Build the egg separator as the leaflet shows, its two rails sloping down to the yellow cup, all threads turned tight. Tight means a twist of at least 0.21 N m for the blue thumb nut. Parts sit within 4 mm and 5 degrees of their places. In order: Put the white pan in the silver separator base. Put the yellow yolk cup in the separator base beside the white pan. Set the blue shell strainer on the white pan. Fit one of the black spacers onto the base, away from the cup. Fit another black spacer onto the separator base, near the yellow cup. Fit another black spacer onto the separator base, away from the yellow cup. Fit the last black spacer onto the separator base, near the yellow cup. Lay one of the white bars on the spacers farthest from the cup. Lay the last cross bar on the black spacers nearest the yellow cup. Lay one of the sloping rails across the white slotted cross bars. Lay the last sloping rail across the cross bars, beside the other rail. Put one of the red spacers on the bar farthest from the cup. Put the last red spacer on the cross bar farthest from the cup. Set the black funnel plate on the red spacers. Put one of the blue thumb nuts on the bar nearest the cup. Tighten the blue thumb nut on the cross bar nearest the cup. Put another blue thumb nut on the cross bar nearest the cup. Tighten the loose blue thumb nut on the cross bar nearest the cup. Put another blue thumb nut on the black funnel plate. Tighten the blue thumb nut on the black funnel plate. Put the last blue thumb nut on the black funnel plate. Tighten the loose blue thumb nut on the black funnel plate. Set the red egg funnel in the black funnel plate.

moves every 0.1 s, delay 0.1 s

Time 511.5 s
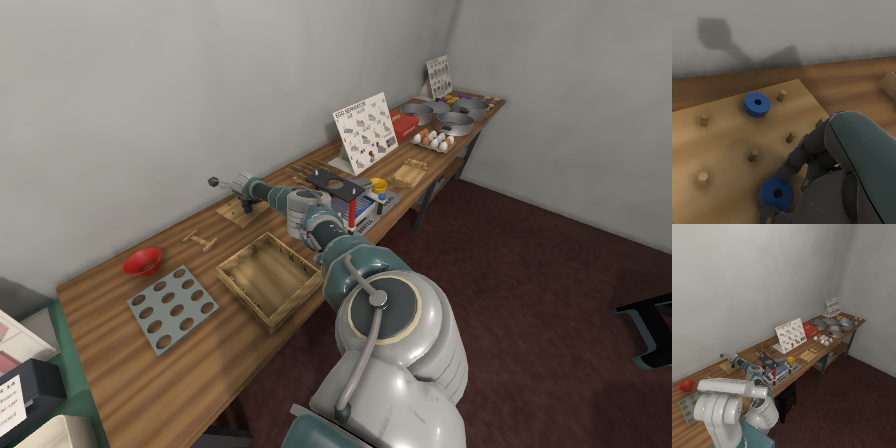C546 R409650421474597499496500600012t515527624i515564625m507544569r490540560l479540555e483585341 E435545

R501493498
R502482498m500500497r500501498l500501498
R502467498
R502453497
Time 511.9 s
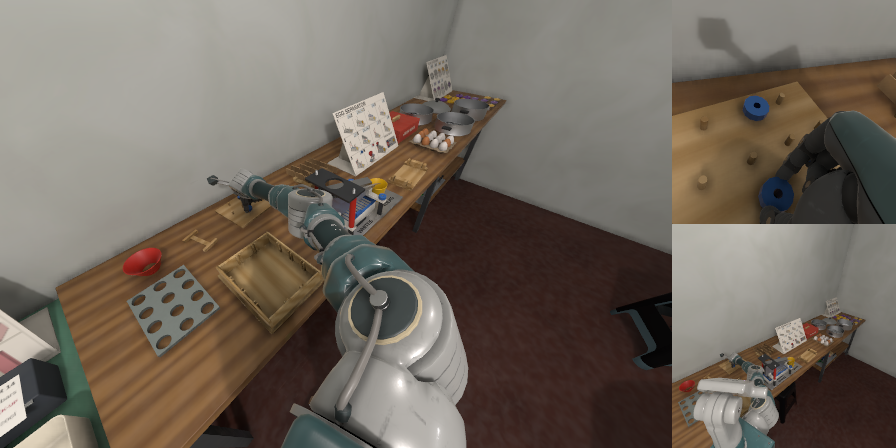C546 R409648421474597499496500600012t515527624i515564625m507544565r490541558l479541552e485584342 E435545

R501445497m500501498r499501499l500501499e511484508
R501442497
R500442498
R501442498
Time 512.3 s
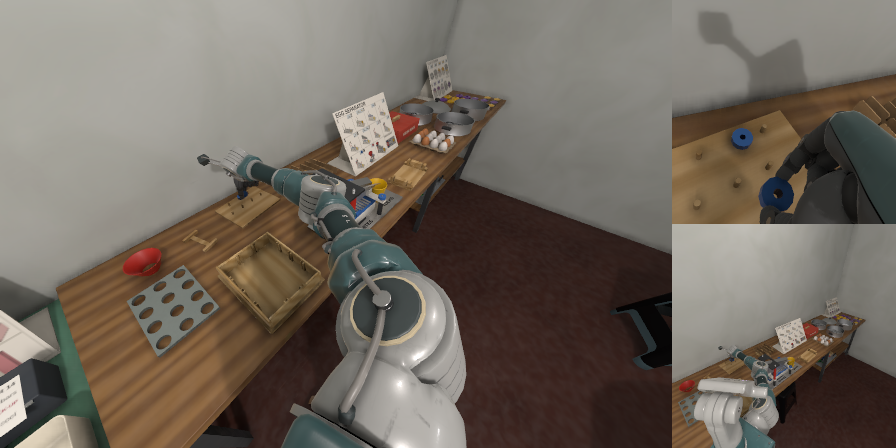C546 R409628420474597499496500600012t515527624i515564625m507545563r490542556l478542551e490578346 E435545

R500443497
R501443497
R501443497
R502443498
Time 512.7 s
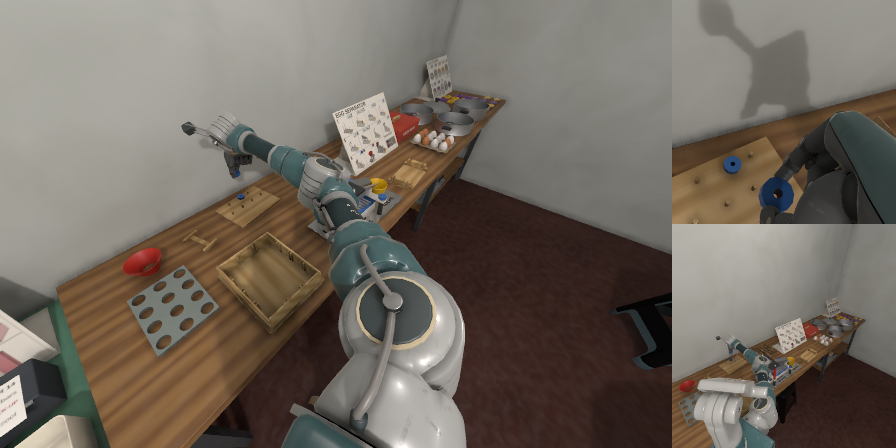C546 R409605420474597499496500600012t515527624i515564625m507545562r490542556l478542551e491569348 E435545

R509446498499502501500
R521451499497506503500
R536464501496510504500
R549480503494513505500
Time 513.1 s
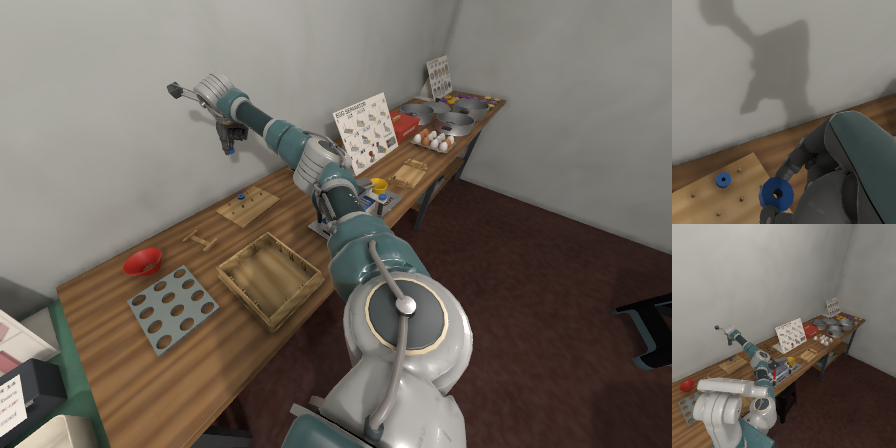C546 R413583421473596499500501600012t515527624i515564625m507545562r490542556l478542551e492560349 E435545

R556493503493515505500
R558498502493516505500
R557499498494516505500
R557500494495516504500
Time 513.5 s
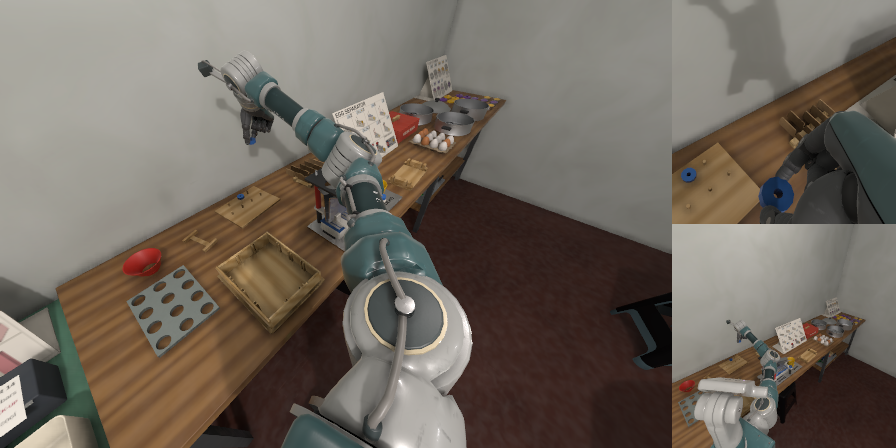C546 R433578422465594497519510598012t515527624i515564625m507545562r490542556l478542551e508560352 E435545

R556500488496515503500
R555499483497514501500
R554499479497514500500
R553499476497514499500
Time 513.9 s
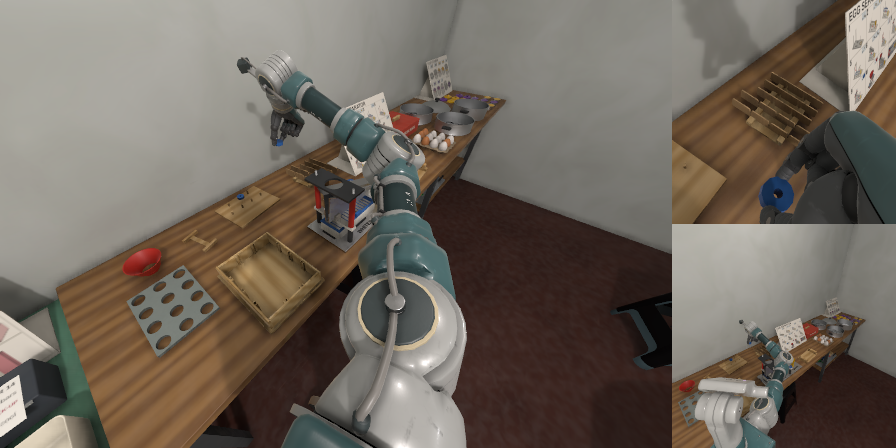C546 R455578419461592500539517591012t515527624i515564625m507545562r490542556l478542551e529559350 E435545

R551499474498513499500
R550499472499513498500
R548499469500513497500
R545500465500513495500
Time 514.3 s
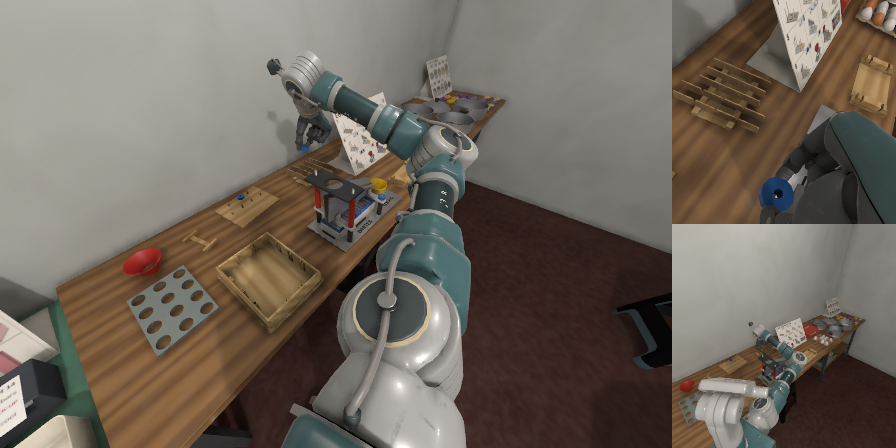C546 R476578409462592506556518581012t515527624i515564625m507545562r490542556l478542551e548553344 E435545

R542500461501512494500
R540500459502511493500
R539499459502511493500
R538499459502511493500
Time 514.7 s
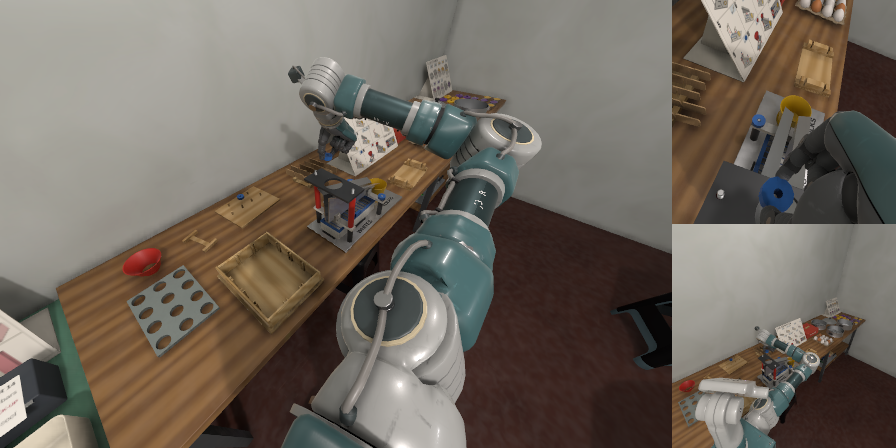C546 R493579395471595514570511570012t515527624i515564625m507545562r490542556l478542551e563545334 E435545

R535501462501510493500e522480474
R530502467501509494500e518472473
R522505476501507496500e510475479
R513510485501504497500e506485487
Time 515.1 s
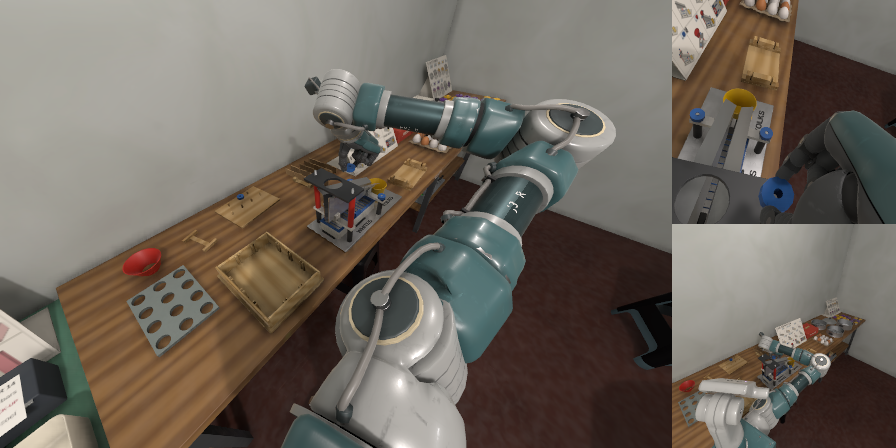C545 R508579381481596520580503560012t515527624i515564625m507545562r490542556l478542551e573536324 E435545

R505514493
R501514498
R500512499
R499512499
